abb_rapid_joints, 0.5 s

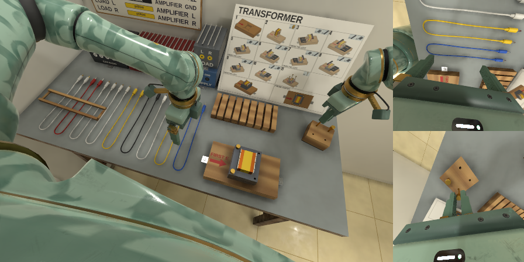R joints 88 21 -103 53 -112 86 134, 610 -207 88, 0 0 -100, -80 60 0, 12. L joints 93 46 -110 122 100 -86 14, 382 185 106, 0 0 -100, 100 1 0, 110. Torso joints 336. Base. Head 25 60. Camera 128 29 575, 46 22 -86, 43 -90 0
T_ROB_R: MoveAbsJ [88.3,21.1,-103.2,52.7,-111.7,85.7,133.9], vmax, fine, tool0;
T_ROB_R: g_MoveTo 11.8;
T_ROB_L: MoveAbsJ [93.3,45.6,-110.2,121.5,100.3,-86.0,14.4], vmax, fine, tool0;
T_ROB_L: g_MoveTo 110.0;
Set_torso [335.7];
Set_base [0.0,0.0,0.0];
Set_head [25.3,59.5];

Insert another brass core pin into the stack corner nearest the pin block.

T_ROB_R: MoveAbsJ [97.1,26.7,-103.7,72.6,-113.0,91.9,137.2], vmax, fine, tool0;
T_ROB_R: g_MoveTo 7.0;
Set_base [-0.1,0.1,0.0];
Set_head [25.4,59.4];
